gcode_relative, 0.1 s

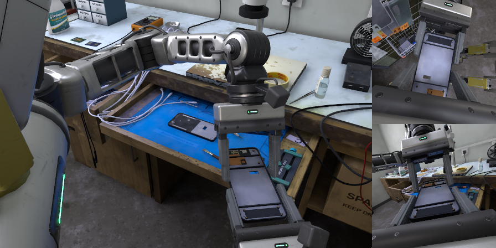R 391 34 196, 12 99 0, 99 -12 0, 75. L 396 76 210, -7 -50 -86, -99 12 2, 75. Camera 205 -268 604, 18 78 -61, 97 -23 -1

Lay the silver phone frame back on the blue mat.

T1 G91 G1 X0.0 Y0.0 Z0.0 A0.0 B0.0 C0.0 S107.4
T2 G91 G1 X0.0 Y0.0 Z0.0 A0.0 B0.0 C0.0 S64.9
